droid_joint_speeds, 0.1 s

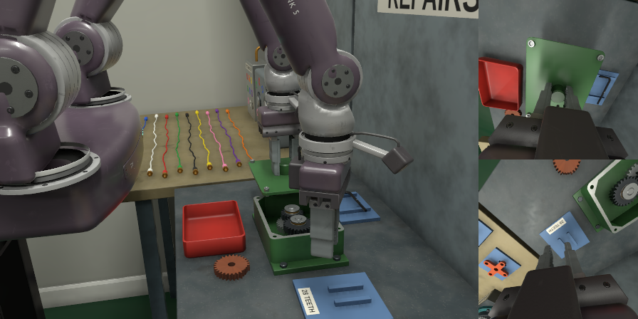R joints 0 14 46 94 1 27 -152, 403 -188 109, -1 1 -100, 47 88 0, 26. L joints -11 29 25 103 -1 23 103, 416 119 100, 0 1 -100, 100 2 0, 27. Torso joints 783. Base. Camera 239 -709 428, 10 93 -34, 99 -12 -6

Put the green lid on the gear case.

[0.02, 0.01, 0.00, -0.01, 0.00, 0.00, -0.02, 0.72, -0.49, 0.09, -0.04, -0.14, 0.00, 0.09, 0.49, 0.81, 0.000, 0.000, 0.000, 0.00]
